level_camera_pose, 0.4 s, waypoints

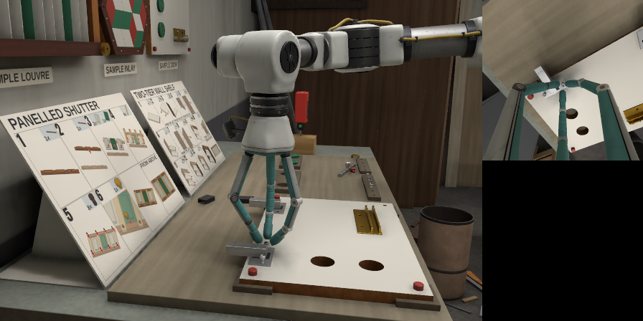R 44 297 711, 0 100 0, 94 0 35, 14, tips 0 -13 199, 12 7 199, -12 7 200. Base. Camera 360, 0 23 97, 100 -1 0
R511574428500600500594500535014t500500500i500500500m500500500 B500500500

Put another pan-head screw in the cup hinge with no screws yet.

R512571429500600500593500536012t500501500i498499500m503498499 B499500500
